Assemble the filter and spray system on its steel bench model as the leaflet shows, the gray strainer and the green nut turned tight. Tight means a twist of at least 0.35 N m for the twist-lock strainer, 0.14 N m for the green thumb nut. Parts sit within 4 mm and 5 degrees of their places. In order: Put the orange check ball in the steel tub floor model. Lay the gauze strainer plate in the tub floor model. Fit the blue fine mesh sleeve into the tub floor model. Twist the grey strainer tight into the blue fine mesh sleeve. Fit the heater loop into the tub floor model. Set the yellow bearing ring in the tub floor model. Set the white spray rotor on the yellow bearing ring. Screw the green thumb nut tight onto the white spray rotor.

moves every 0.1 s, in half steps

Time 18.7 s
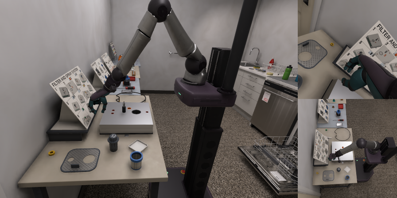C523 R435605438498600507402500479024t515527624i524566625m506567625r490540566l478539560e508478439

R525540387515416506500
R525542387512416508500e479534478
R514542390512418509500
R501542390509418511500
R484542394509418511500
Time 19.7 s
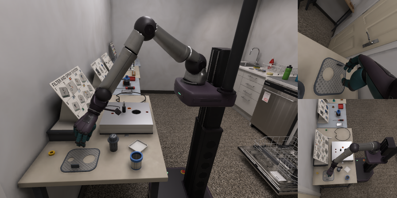C523 R429622394472596506480500402024t515527624i524566625m506567625r490540566l478539560e493499435

R460536419501438511500
R469530431500458508500
R481518455
R492508477499490502500
hold
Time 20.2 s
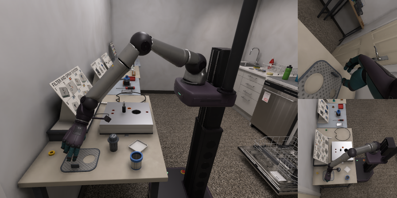C523 R423627381466594497509500400024t515527624i524566625m506567625r491540566l478539560e491512429

hold
hold
hold
R499522504
R498544506499500502500
R498560506
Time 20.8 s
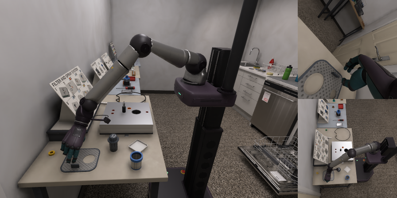C523 R422630380466594497510500401024t515527624i524566625m506567625r491540566l478539560e490515429

R498560506
R501552504
R501542502
R504526501
hold
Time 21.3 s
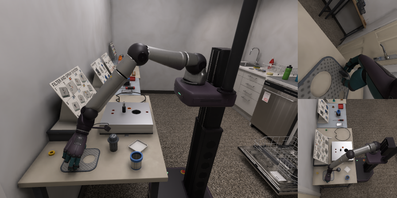C523 R422640381466594497510500401024t515527624i524566625m506567625r490540566l478539560e488524429

hold
R501500502
hold
hold
Rt500504500i500495500m500495500
hold
